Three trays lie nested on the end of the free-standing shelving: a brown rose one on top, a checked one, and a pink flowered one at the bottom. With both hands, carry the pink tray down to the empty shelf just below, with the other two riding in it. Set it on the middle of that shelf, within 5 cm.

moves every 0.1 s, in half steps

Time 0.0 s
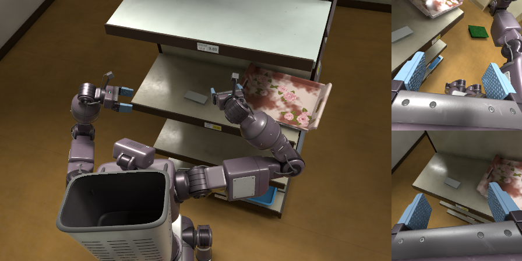C555 R503771483482538591598507517094e561821424 L403785490592539503511481402094e326847495

R500500500500500500460 L500500500500500500460
R503502502502504501460 L502506504501500498460
R511502505503508502460 L509512509502498497460
R517504510502512504500 L514522515503496495500
R522506513504516505472 L518530520507494493500
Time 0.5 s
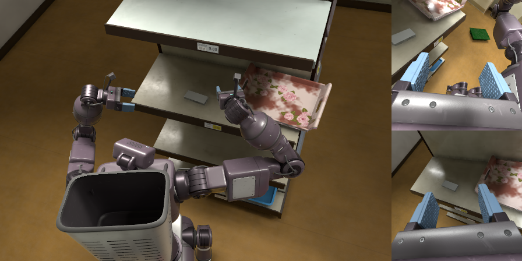C555 R505772485487537592599509510059e561822424 L405788493593537506512483402076e326850493

R529508518505522506500 L522540528510492490469
R538508522510528507500 L531552536512490486500
R544508524511532508500 L536562545514488483500
R547510526514534508500 L538566549516486482500
R549510525515534506500 L537564551517484480500e528588444
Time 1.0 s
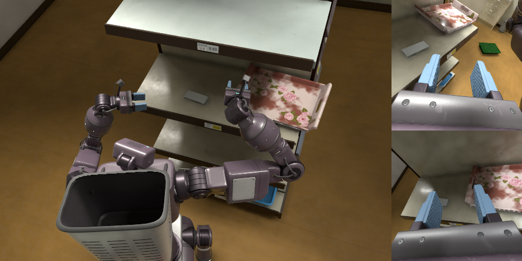C555 R516774491511527596597516484052e561827422 L413804504596522519521493403052e329868484

R549510525515534506500 L537564551518484478500e533586440
R550510523518534506500 L537560551519484477500
R549512525519534504500 L535558552519484477500
R551512524519532501500 L532550552521484478500
R555512522520532499500 L528544550521486478500
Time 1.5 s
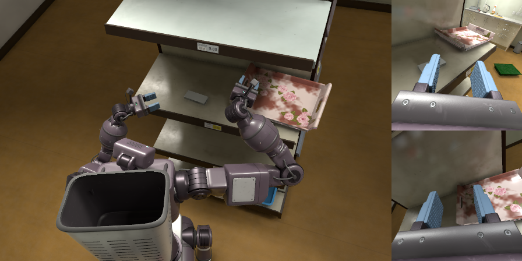C555 R530777498540512591588524459052e561832419 L423819518594497535535505406052e338888468

R555514522523532499500 L526538550519486477500
R557514523523530499500 L525534552517486476500
R560514523524528497500 L523524551517488476500
R564518521523528495500 L520516548517490476500
R568520521525528493500e488546496 L515508545514490473500
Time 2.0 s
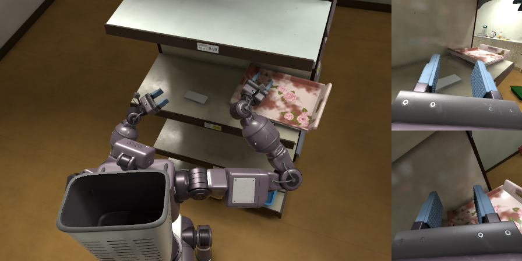C555 R546782503563493577575532442052e560840417 L429826531586470542546511412052e345894461

R573522522526526491500 L511500543511490474500
R578524521527522490500 L509492536509492477500
R587530520528520488500 L505488531507494480500
R590534518526514487500 L502484528504496481500
R594538516523508485500 L503480527502496480500
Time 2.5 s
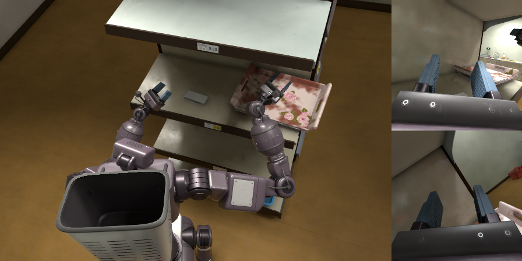C555 R569790509573469561568539438052e555855415 L431823540575451544553506416052e349892463

R595540511519502487500 L502470528500496476500
R592542509517494490500 L501462533497498473500
R587542505512488494500 L500454534494498471500
R583544505506484495500 L498452533489496470500
R578542501503478495500 L498452528485498472500
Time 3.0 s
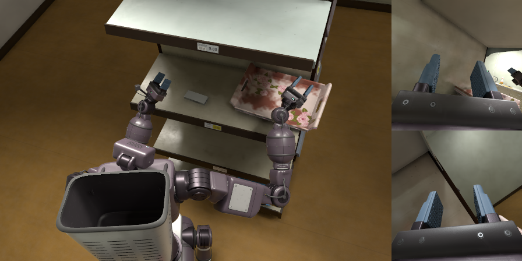C555 R590800511566457562575540448052e550866410 L431813548561437548555490417052e368890462

R572542499501474498500 L497456525483498476500
R560538498499474502500 L499466519484498481500
R549532500496478502500 L499478512489498487500
R534522500496482502500 L500486507493500493500
R523516499497488500500 L499492504493500495500
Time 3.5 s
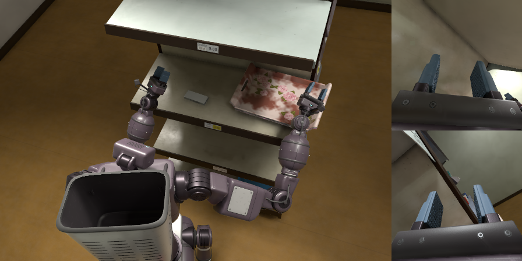C555 R606811511551459576585540465052e550866404 L431805553550435557553471420052e370886467

R513508499499492502500 L499494504
L499498502498500499500
R502500501500500500500
hold
L499500502
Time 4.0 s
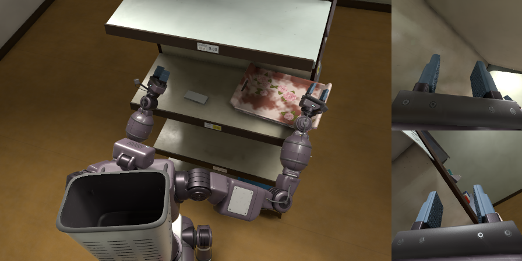C555 R607812511549459577585541467052e551865403 L430805553550435558552470420052e366885469

R498498499 L500498500e478496517
R500496497 L501496498e457494533
Re507502497 Le440492546
Re508504499 Le437490554
R500500500e511504498 Le441490556
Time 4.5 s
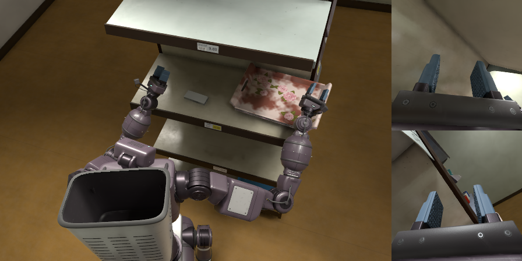C555 R607811511549459577585541467052e552865403 L431804553550435558553470421052e356884477

Re512502496 Le449494557
Re512502496 L500498500e460496553
R499500502e511502498 L500500500e466500547
Re508502499 L501498498e475500541
R500500500e507502500 L500502500e482502532
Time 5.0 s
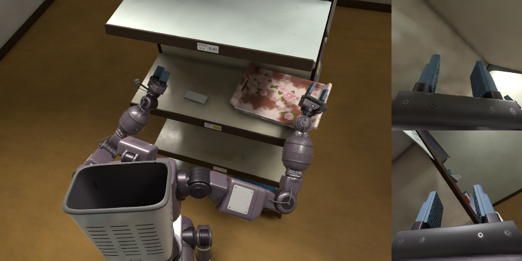C555 R607811511549459577585541467052e555866402 L431804553550435557553470420052e345883491

R499500502e506502499 Le489504522
R499502502e503502500 L500502500499500502500
Re500502500
R500500500 L500500500500500500500
hold
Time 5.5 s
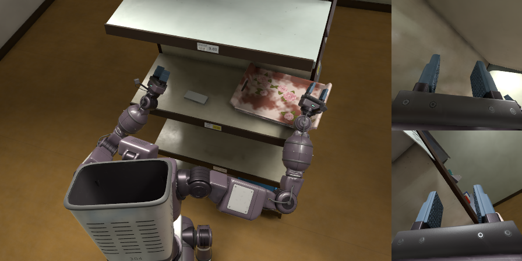C555 R607811511549459577585541467052e556866402 L430804553550435558553470421052e343883494

hold
hold
R506504499500496500500 L500496503497500498500
R511508498497494500500 L499488504493500495500
R517514500496490502500 L501484508489500492500
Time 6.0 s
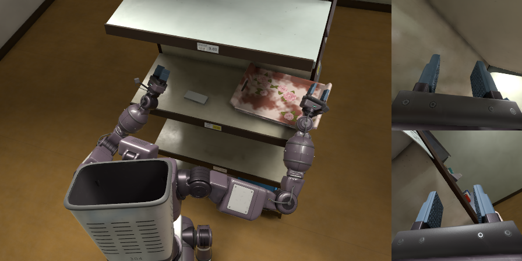C555 R608812511548460578586541468052e556865401 L431803554549436559552467421052e344882495

R520516499496486502500 L504480512483500490500
R527522500495482504500 L506476516476500488500
R533528499492476504500 L507472517472500488500
R534530500490474507500 L509476519468500490500
R536532498487472508500 L512480518464500492500
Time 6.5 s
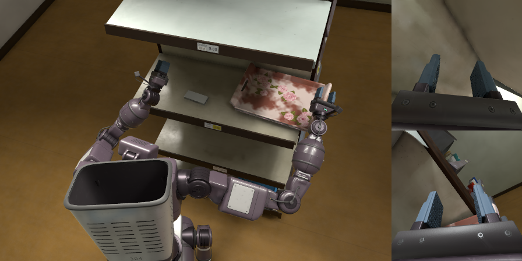C555 R617819510532467589589543484052e558859398 L432796558542448574547443433052e346873500

R530530499487472508500 L516486516463502493500
R528530498487472508500 L520490514465504495500
R524530500485474507500 L521498515464504499500
R523530502484474508500 L524504515464506502500
R522528501483476510500 L526510511466508503500
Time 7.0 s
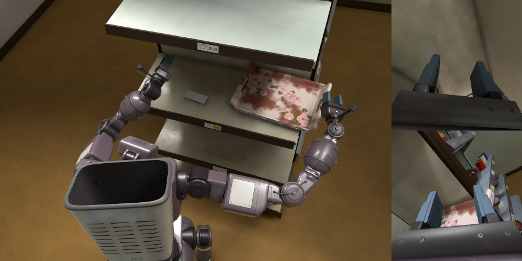C555 R624827510510481598587549501052e561846400 L438795562544473586543422454052e351862506

R519528501481476509500 L530516509467510506500
R516528502480478508500 L536522508465512507500
R512526504479478509500 L537528509467512508500
R509526504477480511500 L541536507469514510500
R507524505476482510500 L544542507470518511500
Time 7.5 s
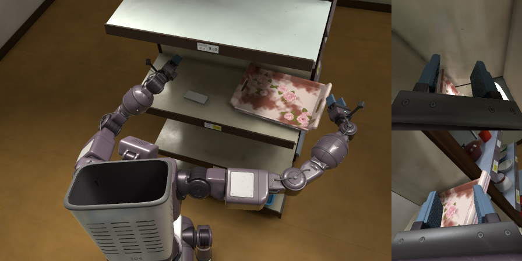C555 R627834510491500600581558507052e563835409 L448803564555503583544414474052e355854508

R505524506476486510500 L547548506473520510500e520490502
R503522507473488510500 L548554505475522511500
R499522509473490510500 L552560503476524513500
R496518509472492512500 L554562504478524514500
R497518508470496511500 L555570502481526513500
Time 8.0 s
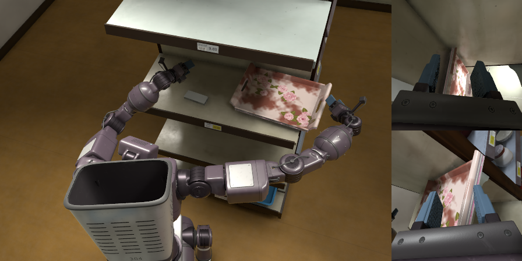C555 R627840512480523595574567499052e563828421 L462818566569527567550415483052e360851509

R496516509470498511500 L558572502482530512500
R493516510470500511500 L556572501485530511500
R491514509472502512500 L554570499487532511500
R491512509474504513500 L553570498490530510500e537502492
R493512507475504511500 L547562499491528509500e541502490
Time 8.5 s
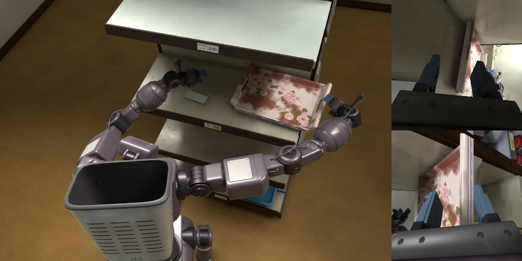C555 R625843514478544587566573480052e562823428 L477838566581542541553418478052e368850508

R495508507480504508500 L536548498493522507500
R495504504485504507500 L526532499497516505500
R495504504488502506500 L518524498498512503500
R498504503492502504500 L514518498499510502500
R498504503496500502500 L506512502
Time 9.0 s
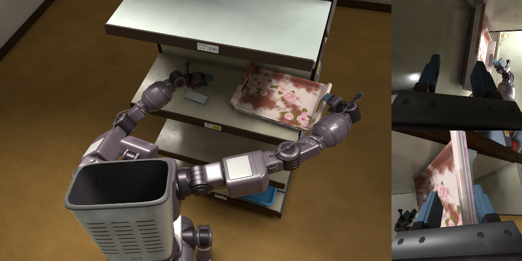C555 R624845515477553582561573470052e561822432 L483845566584546529553419474052e375850506

hold
R498498499500500500500
hold
hold
R502504501 L500502500
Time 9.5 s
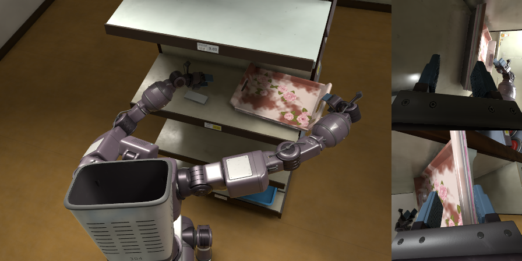C555 R624845515477553582561573470052e561822432 L483845566584546529553419474052e375850506

R503510502
R505520506
R506528512
R502528521
R496526529
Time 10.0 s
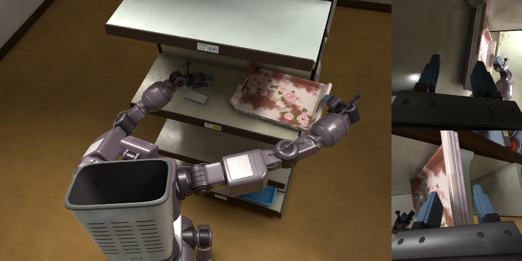C555 R625851519477553581561573470052e560827437 L483846566584546529553419474052e375850506

R492520531
R492518529
R495514521
R498510513
R498504506
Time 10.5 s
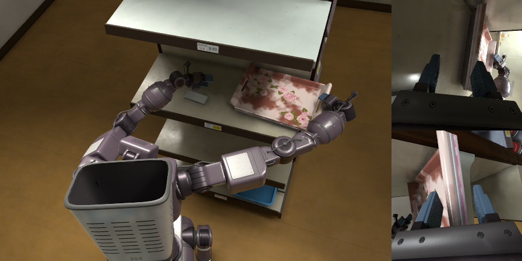C555 R623855525477553581561573470052e559830444 L483846566584546529553419474052e375850506

hold
hold
R500500500500502500460
R500500500500502500460
R500500500500500500460
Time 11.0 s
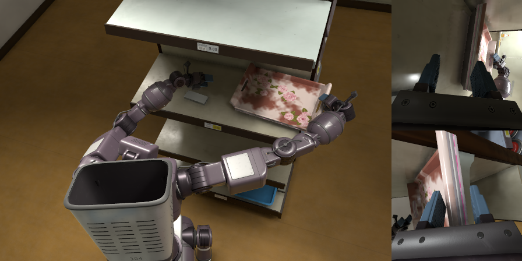C555 R623855525477553582561573469043e559830443 L483846566584546529553419474052e375850506

R500498500502500501460
R500502500500500500471
hold
hold
hold
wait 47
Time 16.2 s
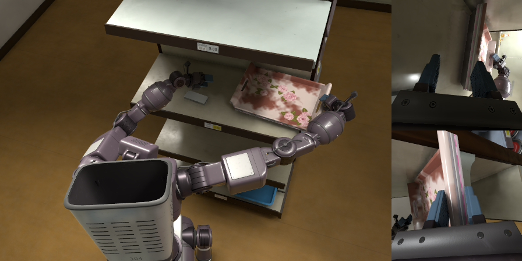C555 R623854525477553582561573469029e559830443 L483846566584546529553419474052e375850506

R497502500
R494502501
R490502503
R484502506
R476502510
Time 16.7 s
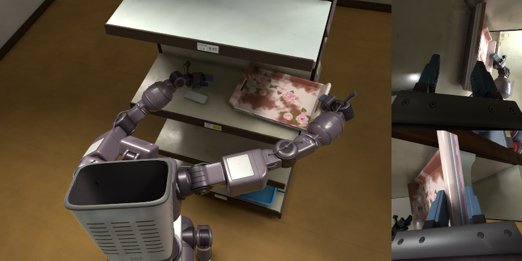C555 R622854525478553582561573469029e560829439 L483846566584546529553419474052e375850506

R466502513
R454502516
R443502521
R435502522
R429504523
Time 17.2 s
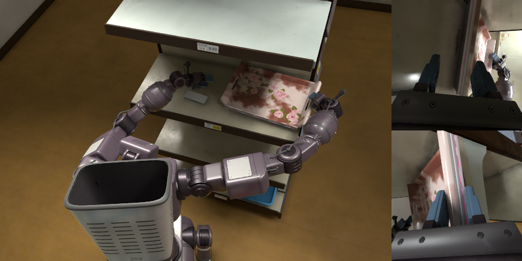C555 R612854529479553582561573469029e562822429 L483846566584546529553419474052e375850506

R428504522
R431506522
R439506520498496503500e493468493
R446506518e496476499
R455506515e498488496
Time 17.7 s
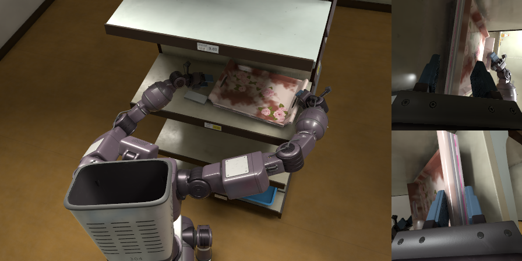C555 R597854534478553582561573469029e561812425 L483846565584546529553419474052e375850506

R466506510e498492496
R475506507
R481506506
hold
R489506502
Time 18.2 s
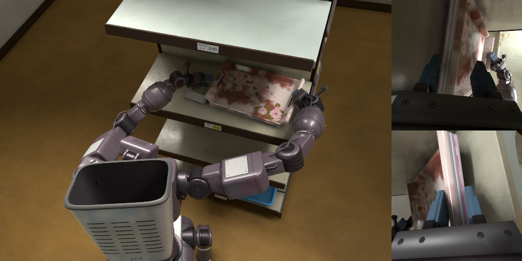C555 R593854536478553582561573469029e560811425 L483846565584546529553419474052e375850506

hold
hold
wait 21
L502506504
L504514508499500502500
L516522512
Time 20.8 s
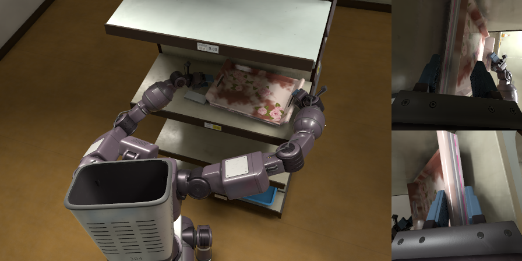C555 R593854536478553582561573469029e561811424 L484847566584546529553419474052e376850506

L527526517
L534526517500502500500
R492506501 L537522517
L529518511
L518510506
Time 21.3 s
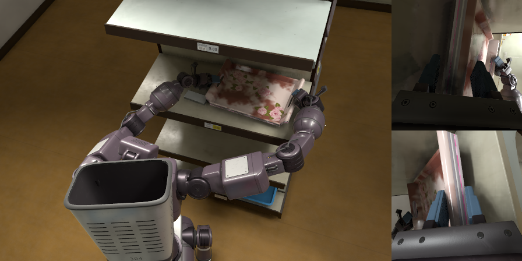C555 R593854536478553582561573469029e560811424 L492853570584546528553419474052e388847502

L507506505
hold
hold
L499500502500498500460
L499502502500498500460
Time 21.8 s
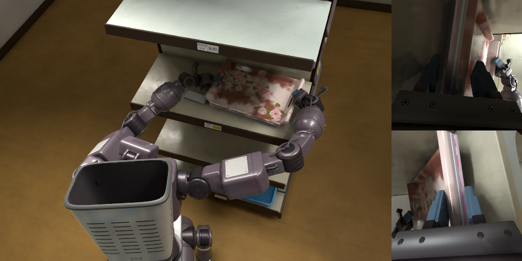C555 R593854536478553582561573469029e560811424 L493853570584546528553419474052e389846502

L499502502500500500460
L500500500500500500460
L500500500500500500466
hold
hold
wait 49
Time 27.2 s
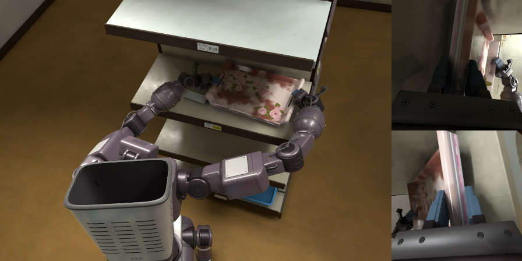C555 R592854536478553582561573469029e560811425 L493854570584546528553420474029e389846502

R492502501 L500496500
R491500499 L500494500
R490494497 L499488494
R487490491 L496484488
R484484481500498503500 L492478477
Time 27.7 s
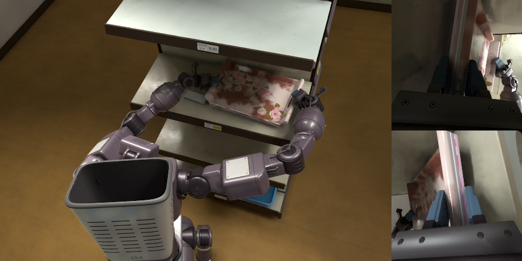C555 R592854535478553582561573469029e561812422 L492853569584547529554420474029e387848503

R481476472500496503500 L488474465
R478472462502496501500 L483472451500498497500
R472474453 L477476442
R471478445502496501500e504512436 L473480434500498497500
R470478442503494502500e500510434 L472482429
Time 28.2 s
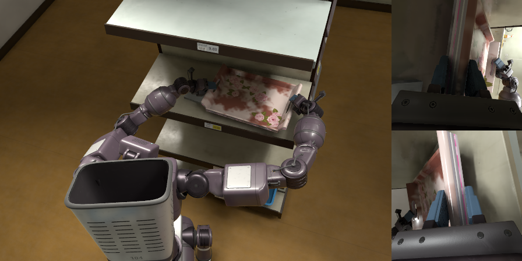C555 R588851525477554581562572469029e562816409 L487849558583547530555420475029e376853505

R469480436504494501500 L471484423500498497500
R469482434 L469486419
R467484432503494502500 L467488418500500497500
R467486432503494502500 L466488420500500497500
R468488431503494502500 L467490418500500497500
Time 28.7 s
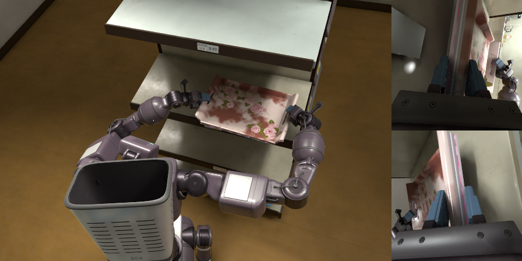C555 R580848506474554580563572471029e560819389 L479847535582547533555420476029e365862504

R468488431 L467488418498500499500
R468488431502494501500e481528433 L467490418498498499500
R468488431e479534436 L466490420
R470490435503494502500e477528439 L468492424500500497500
R473490441e478520445 L471490430500500497500
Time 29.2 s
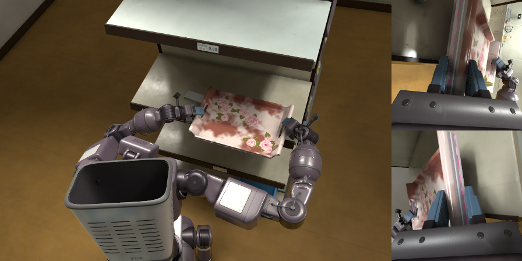C555 R573848490472554579563572473029e555824372 L471847517581547535556420478029e359869502

R477490449503496502500e480528456 L476490441500500497500
R483490458503496502500e484538467 L482490453500500497500
R487494474e489532480 L488494469
R492492484e494518488 L491492481
Re496510495
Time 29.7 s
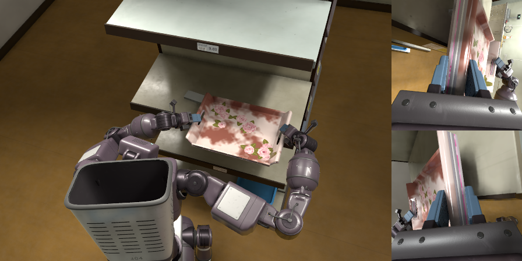C555 R569848481471554579564572474029e551829363 L467847506581547536556420479029e357872501

hold
hold
hold
hold
hold
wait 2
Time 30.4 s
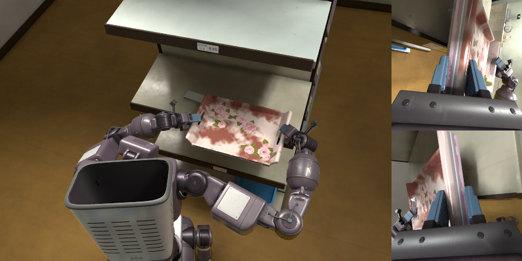C555 R569848481471554579564573474029e551829363 L467847506581547536556420478029e358872501

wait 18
R497494498
R497496498500498503500e503500500 L497496498e494496491
Re507494497 Le488488482
R496490495e508490496 Le486480478
R497490493e508490496 L497492493e487480481
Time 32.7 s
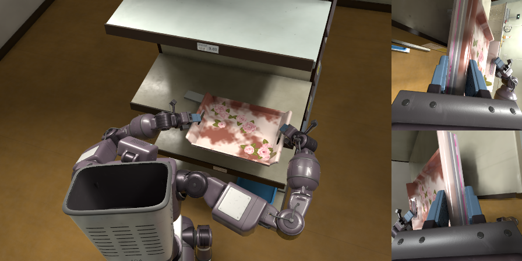C555 R569847481471553579564573474029e552828363 L467846506581546536556420478029e356869498

R498492496e504494498 L498494496e490484486
hold
R497494498
hold
hold
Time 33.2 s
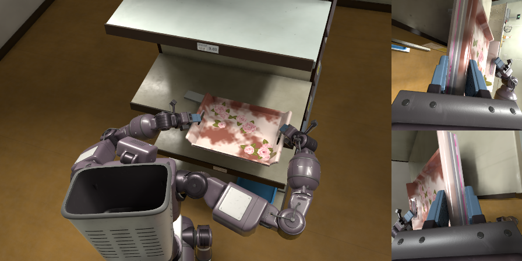C555 R569848481471554579564573474029e553827363 L467847506581547536556420479029e355868496

L498492496
hold
hold
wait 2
R495490489 L495492489
R491490481 L491492481
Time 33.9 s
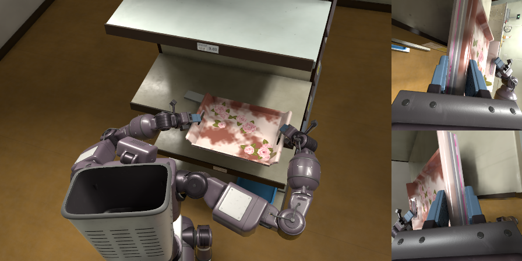C555 R569848480471554579564573474029e552827362 L467847506581547536556420479029e355868496

R486490465 L486492465
R480490452 L479492451
R474490433502498501500 L474492433
R469492419e452542436 L468492421e501518488
R465496411e443550432 L463496410
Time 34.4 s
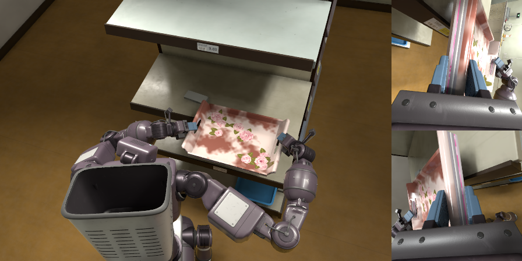C555 R563847466471554579564573474029e544831350 L462846492581546536556420479029e354871494

R466500410e436556435 L463502407500500500500
R469506416502498501500e436560445 L466508417
R472512429 L469512429
R478520448 L475520448498502499500
R484526467 L481526464
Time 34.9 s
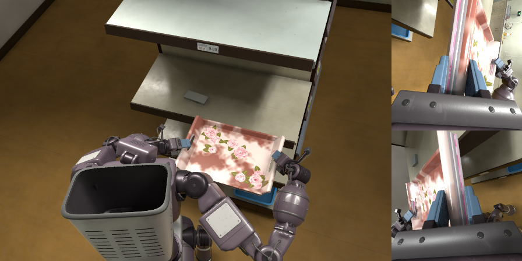C555 R555851447470554579564573475029e529842335 L454850472581546537556420479029e355877490

R490536483 L487538481
R493550493 L490550490
R492566497 L488566496
R490578500 L486580500e440542460
R489588502 L485590504e435544454
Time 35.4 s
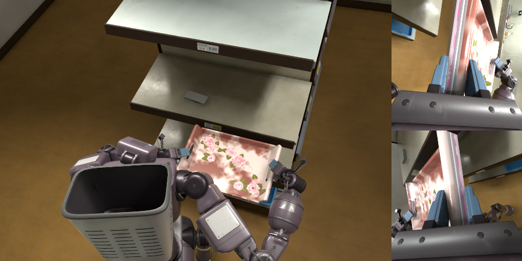C555 R553868445470553579564573475029e523851334 L452867470581546537555420479029e344887483

R489592505 L485594504
R489590505 L485592504
R491584506 L484588506
R491576509 L486578510
R495568514500500503500e498530516 L490570515
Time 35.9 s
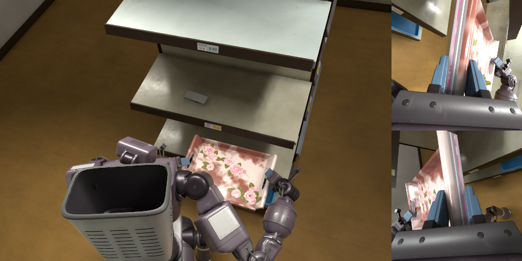C555 R550893448470554579564572475029e519864337 L449892472581546536555419478029e330896471

R497560522e504526518 L491562523
R499554529e511526525 L492558529
R501550537e516534533 L493554537
R502548546 L496552547
R505538558 L500542559500500500500
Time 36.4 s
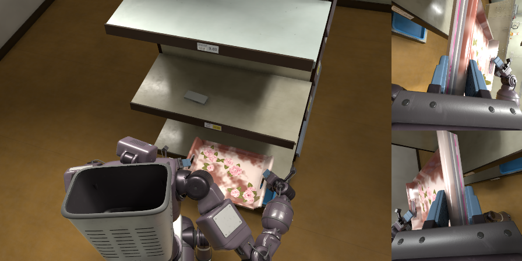C555 R549909456469554579564572476029e522872345 L448908480581546536555419479029e324896468

R508534562 L501538564
R509528570 L502532573
R509522573 L503526576
R511514564 L504516567
R510506551 L503508554
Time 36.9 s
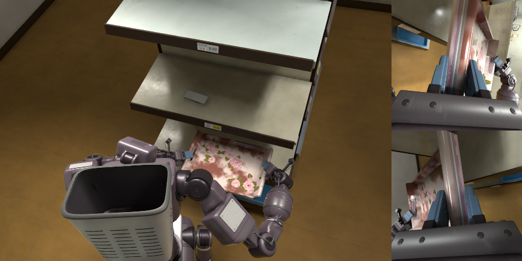C555 R550920474469554579565572476029e530880361 L450918498582546536555419479029e326891475

R507498535 L501502537
R505494521 L498498523
hold
R503490500 L498492503502498501500
hold
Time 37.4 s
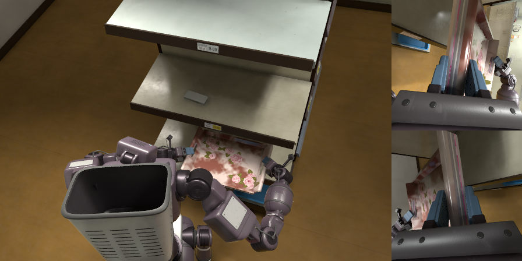C555 R552922482469554578565572476029e532882367 L451920506581546536555419479029e327889477

hold
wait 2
R502492497 L496496499
R502504494e505496496 L497510498499498502500e498512506
R502522494498502503500e511496498 L495528497497498500500e496532517
R502540494e513502499 L495546497496498502500e494552523
